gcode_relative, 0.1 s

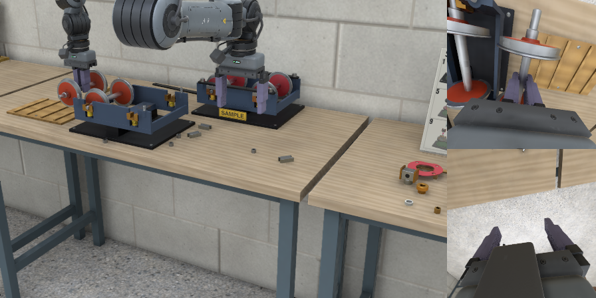R 159 -247 211, 0 0 -100, 0 -100 0, 94. L 368 426 102, 0 0 -100, 0 100 0, 15. Base. Camera -991 -812 638, 81 43 -39, 47 -88 0

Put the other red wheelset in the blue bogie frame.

T2 G91 G1 X-0.3 Y-7.8 Z21.1 A0.0 B0.0 C0.0 S8.2
